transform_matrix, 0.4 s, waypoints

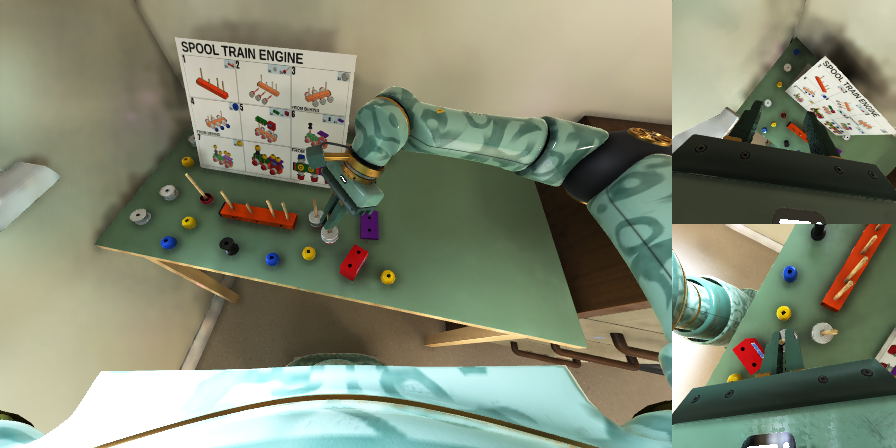R 425 12 106, -25 43 -87, 87 50 0, 6. L 634 432 493, 30 5 -95, 27 -96 3, 58. Base. Camera 191 0 489, 51 -1 -86, -1 -100 0
right matrix: -0.431 0.867 -0.249 0.425 0.755 0.498 0.427 0.012 0.495 -0.004 -0.869 0.106; gripper: 0.006
left matrix: 0.915 0.266 0.302 0.634 0.262 -0.964 0.053 0.432 0.305 0.030 -0.952 0.493; gripper: 0.058
base: 0.000 0.000 0.000

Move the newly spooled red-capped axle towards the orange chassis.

right matrix: -0.431 0.867 -0.251 0.424 0.753 0.498 0.430 0.012 0.497 -0.004 -0.868 0.096; gripper: 0.001
left matrix: 0.915 0.266 0.302 0.634 0.262 -0.964 0.053 0.431 0.305 0.030 -0.952 0.493
